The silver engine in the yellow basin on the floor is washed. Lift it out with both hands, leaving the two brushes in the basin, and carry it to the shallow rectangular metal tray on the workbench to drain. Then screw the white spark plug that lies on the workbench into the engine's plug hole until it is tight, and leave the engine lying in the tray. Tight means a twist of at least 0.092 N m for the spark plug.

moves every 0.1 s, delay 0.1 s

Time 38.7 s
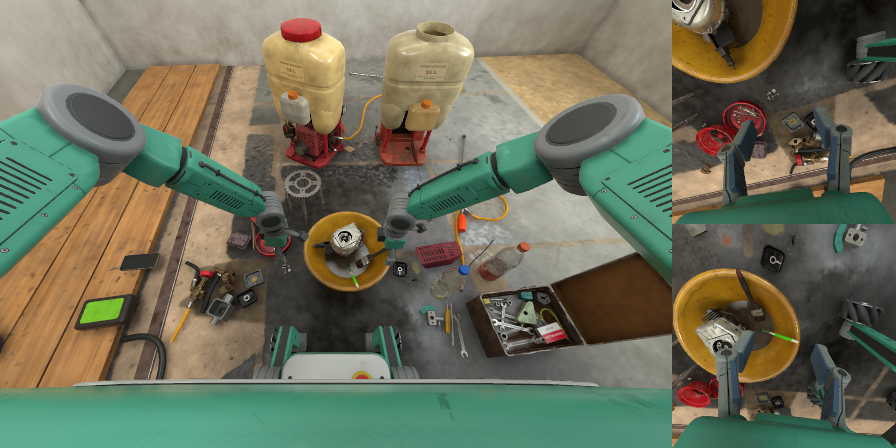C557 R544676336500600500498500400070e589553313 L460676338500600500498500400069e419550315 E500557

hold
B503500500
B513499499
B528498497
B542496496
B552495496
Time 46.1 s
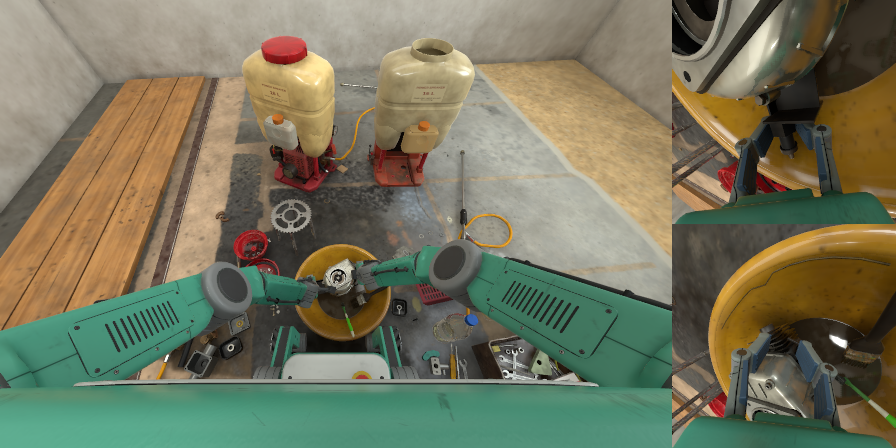C557 R525724337490591540510541409035e561601287 L479731327501591541516541410022e448606278 E500557

R485500495 L512496501
R484500495 L514496500
R483499495 L515495500
R482494495 L516490500
R481489495 L517484500
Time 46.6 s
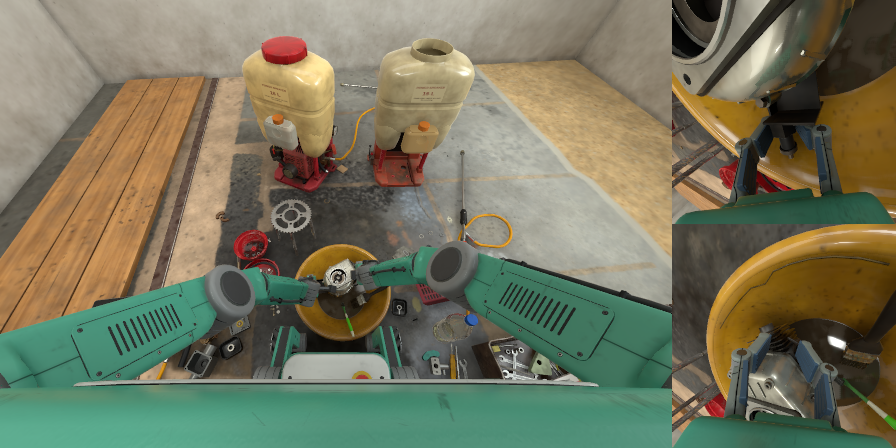C557 R525724337491591540511540409034e559601286 L479730327499591541516541410022e449607277 E500557

R481483496 L518480501
R482480495 L519479500501501495500
R481474495 L518473500
R481468495 L518466500
R481463496 L518461500
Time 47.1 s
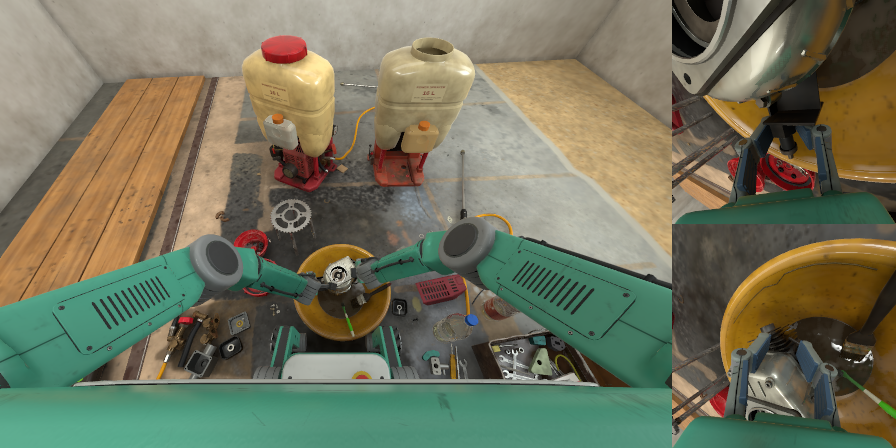C557 R525714336492591541512541410035e566591296 L479720327498591542515541410022e442596291 E500557

R481461495 L518459499
R481459496 L518457500
R481458496 L518456500
R481459496 L518457500
R482460496 L518458500
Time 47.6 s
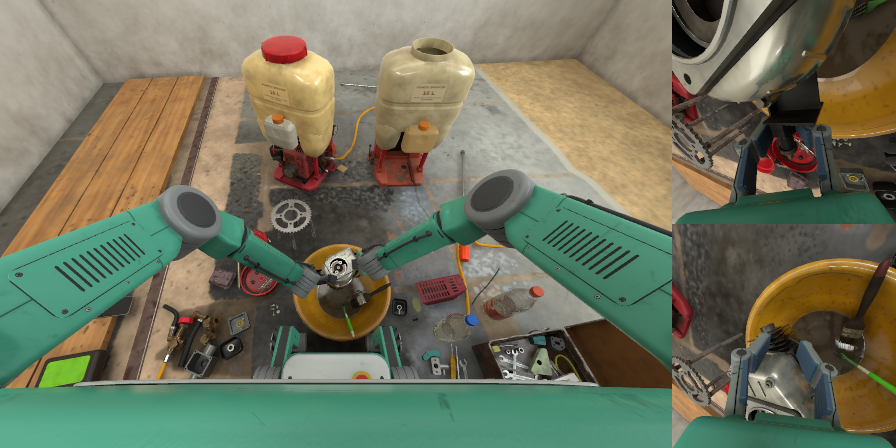C557 R525696336492591540512541410035e574574307 L479702327498591541515541410022e436580304 E500557

R482464496 L518462500
R482469496 L517467500
R482480496 L517478499
hold
R482494496
